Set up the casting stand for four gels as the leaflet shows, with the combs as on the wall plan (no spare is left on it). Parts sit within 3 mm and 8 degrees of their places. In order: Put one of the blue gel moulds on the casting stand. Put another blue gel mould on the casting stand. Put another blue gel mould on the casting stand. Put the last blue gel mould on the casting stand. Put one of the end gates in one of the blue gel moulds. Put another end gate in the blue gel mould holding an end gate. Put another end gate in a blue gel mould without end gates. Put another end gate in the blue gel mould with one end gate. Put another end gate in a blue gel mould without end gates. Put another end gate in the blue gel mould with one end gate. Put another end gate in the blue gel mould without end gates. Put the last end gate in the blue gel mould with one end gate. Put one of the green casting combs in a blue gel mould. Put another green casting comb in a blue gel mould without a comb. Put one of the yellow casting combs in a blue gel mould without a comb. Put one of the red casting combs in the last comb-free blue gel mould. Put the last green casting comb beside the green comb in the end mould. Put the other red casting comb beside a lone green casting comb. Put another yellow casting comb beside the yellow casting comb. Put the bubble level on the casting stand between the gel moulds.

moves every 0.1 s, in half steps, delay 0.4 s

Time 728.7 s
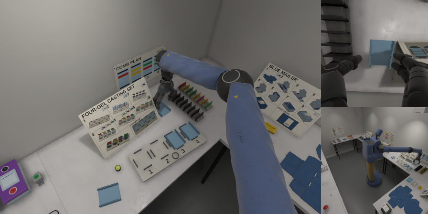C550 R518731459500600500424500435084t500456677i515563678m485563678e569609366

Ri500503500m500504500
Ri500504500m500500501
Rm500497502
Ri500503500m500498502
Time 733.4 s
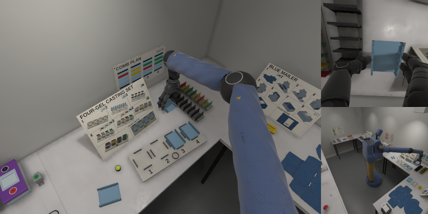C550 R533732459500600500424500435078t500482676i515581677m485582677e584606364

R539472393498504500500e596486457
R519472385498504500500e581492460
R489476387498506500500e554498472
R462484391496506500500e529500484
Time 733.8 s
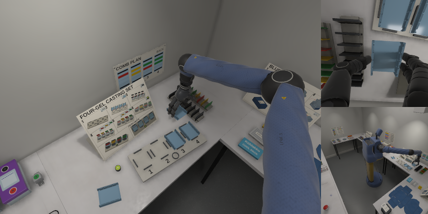C550 R547726439500600501424501435078t500482676i515581677m485582677e612600355

R438490399496504500500
R421494410496504500500
R410496417498506500500e464496519
R410498421498506500500e458498523
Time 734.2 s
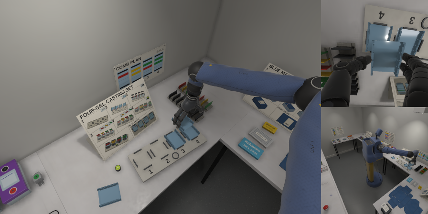C550 R547721412500600502421501439078t500482676i515581677m485582677e627598347

R412504423498504502500e452502524
R421518430498504502500e452510524
R447536454e458518521
R472550476
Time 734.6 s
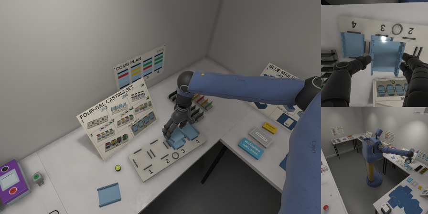C550 R531720395501600502419501442078t500482676i515581677m485582677e621597351

R491544489
R498530496
R498512498
hold
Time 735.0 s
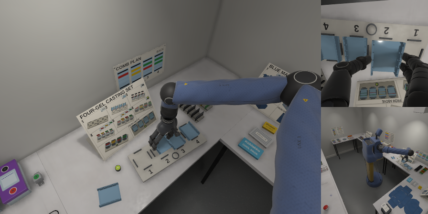C550 R516728383501600501417501444078t500482676i515581677m485582677e612600355

hold
hold
hold
hold
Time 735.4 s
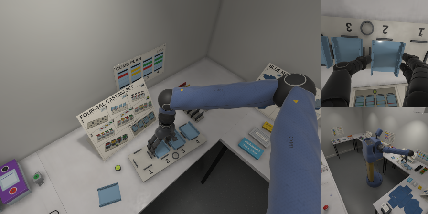C550 R516733383500600500417500444078t500482676i515581677m485582677e611602356

R500498498
R502498498
hold
hold
R498496498
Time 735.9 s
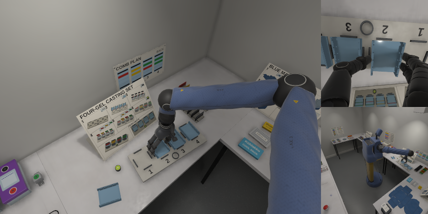C550 R516733383500600500418500443078t500482676i515581677m485582677e611602356

hold
R500500498500502500500
R502506500
R502510500
R502512500
R502512498
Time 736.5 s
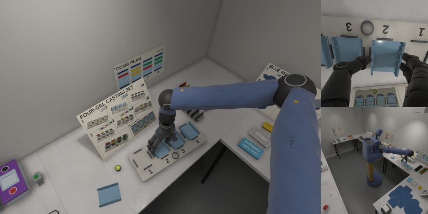C550 R516734383500600500417500444078t500482676i515581677m485582677e611603356

R500512498
R500508498
hold
hold
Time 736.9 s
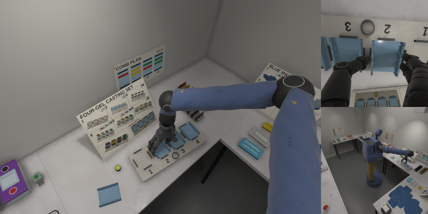C550 R517737383500600500417500444078t500482676i515581677m485582677e611604356

Rt500494500i500499501m500497502
Ri500497502
Rt500495499
Rt500495499i500497502m500497502
R500498498t500495500i500497502m500497502
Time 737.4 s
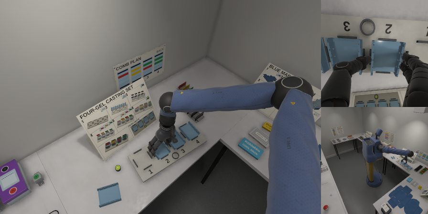C550 R517738383500600500417500444079t500480676i515581677m485582677e611605356

Rt500497501i500498501
hold
hold
hold
R502476498t500501500i500503499m500503499
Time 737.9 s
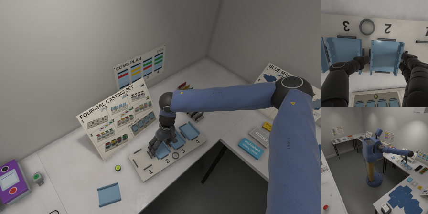C550 R517738383500600500417500444082t500476675i515580679m485580680e611605356

R498450496t500500499i500499500m500499500e508476495
R483428481500492500500t500499500i500501500m500501500e500464496
R463422461500480500500t500487501i500506500m500507500e486462501
R439446439500466500500t500470502i500509500m500508500e461472511
R422474422500456498500t500455501m500506499e436484521
R412492415500452498500t500458500i500503500m500503499e422490526
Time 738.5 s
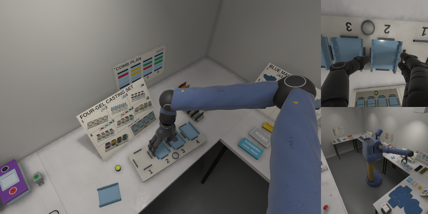C550 R517731383500600500417500444082t500476675i515581679m485581679e612600355

R412496415498452500500e418492524
R415498413498452500500t500487499e416494521
R417498411500452500500e412496519
R415496411500452500500e404494517
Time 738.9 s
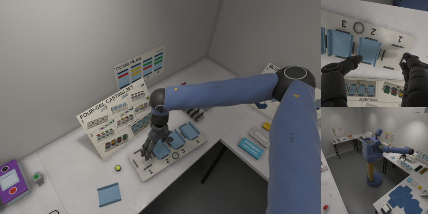C550 R500722366500600501440501420135t500432677i515590678m485589679e599595359

R413496411498450500500e403496514
R415498413498452502500e401498508
R416500415498452502500e399502504
R418510417498454500500i500498500e394508502
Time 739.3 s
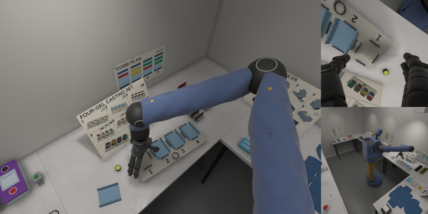C550 R483722350500600501469501405148t500420676i515590678m485590678e577592364

R424518422500456500500i500496500m500498500e396514498
R437526435500464502500i500494500m500496500e414522495
R452532450500474502500i500494500m500494500e438524497
R468528467500486502500i500494499m500494499
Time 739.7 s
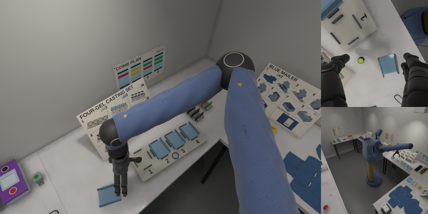C550 R464722331500600500507500400148t500419676i515590678m485590678e552592365

R482518478i500496499m500494499
R491508489498498500500
Rm500498500
R498498498
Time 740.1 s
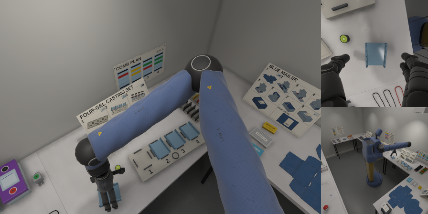C550 R450730318500600501532501405140t500419676i515581679m485583678e534596363

hold
R500500498t500503500i500495500m500495500
R502512500t500511500i500487500m500487500
R504528502t500511500i500487500
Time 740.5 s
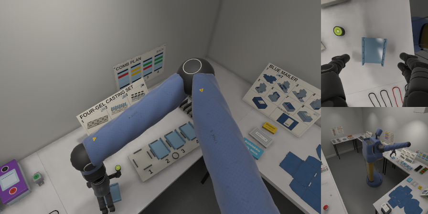C550 R449731316500600500533500406137t500420676i515579678m485579678e533597363

R504538502t500509500i500487500m500488500
R502540500t500505500i500494500m500494500
R500534496t500505500i500494500m500494500
R498522496t500506500i500496500m500495500
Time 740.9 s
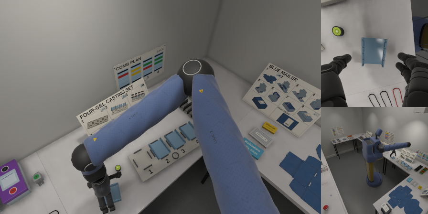C550 R450734317500600500533500405118t500428676i515568678m485569678e533600364

R500510498t500498500i500497500m500498500
R500502498t500502501i500494501m500494501
Rt500504500i500499500m500498500
Rt500506500m500499500
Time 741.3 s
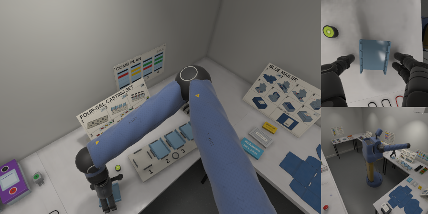C550 R450743317500600500533499405102t500436677i515560678m485560678e532606364

R498496498502502500500t500504500i500497500m500497500
Rt500506500i500492500m500493500
R500498498500500500500t500511500i500489500m500489500
R500498498t500510500i500495500m500495500
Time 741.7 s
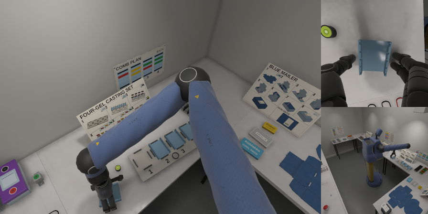C550 R450743317500600500533500405097t500439677i515558678m485558678e532606364

Rt500507500i500496500m500495500
Rt500500499i500496500m500496500
Rt500504499i500491499m500492499
Rt500509499i500489499m500489499
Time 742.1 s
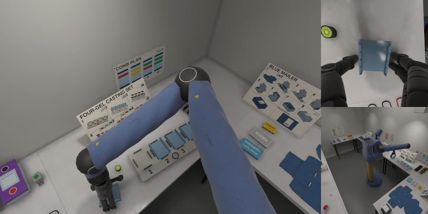C550 R450743317500600500532500405080t500447677i515550678m485550678e532606364

R498494498i500491499m500492499
R500478498t500514499i500490499m500490499e508484501
R500456498500502500500e510468499
R504430502500516500500i500490499e520456498
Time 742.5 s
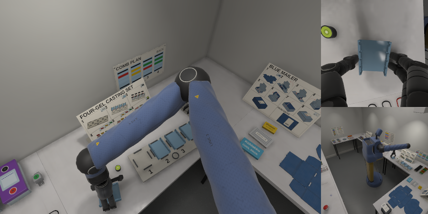C550 R450743317500600500532500405078t500447676i515547678m485547678e532606364

R511412511500530500500e538448499
R529418534500546500500e568458503
R548438558500556500500e592470505
R560468573500560498500e598488506
